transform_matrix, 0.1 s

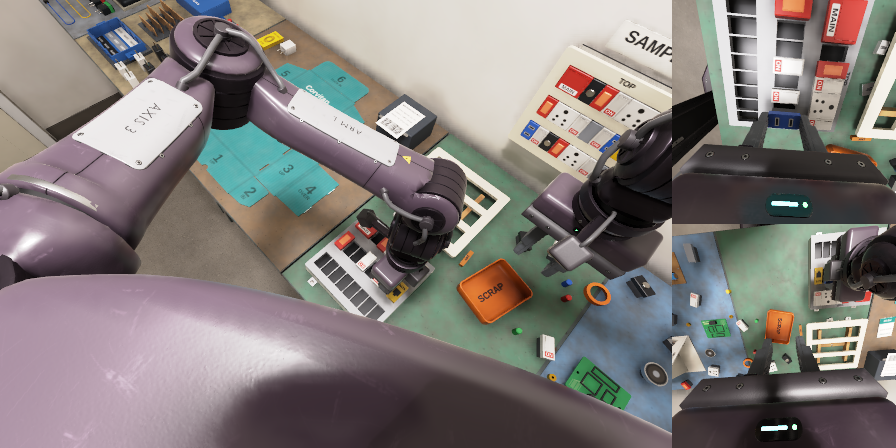R 352 -195 303, 0 0 -100, 50 87 0, 33. L 339 -31 94, 0 1 -100, 86 -50 0, 44. Base. Camera 116 18 712, 44 14 -89, 30 -95 0
right matrix: -0.869 0.495 0.004 0.352 0.495 0.869 0.003 -0.195 -0.002 0.004 -1.000 0.303; gripper: 0.033
left matrix: 0.504 0.864 0.000 0.339 0.864 -0.504 0.005 -0.031 0.004 -0.003 -1.000 0.094; gripper: 0.044
base: 0.000 0.000 0.000

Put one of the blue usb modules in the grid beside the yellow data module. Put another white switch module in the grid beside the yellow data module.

right matrix: -0.869 0.495 0.004 0.352 0.495 0.869 0.004 -0.195 -0.002 0.005 -1.000 0.303
left matrix: 0.505 0.863 0.000 0.340 0.863 -0.505 0.006 -0.031 0.006 -0.003 -1.000 0.085; gripper: 0.034
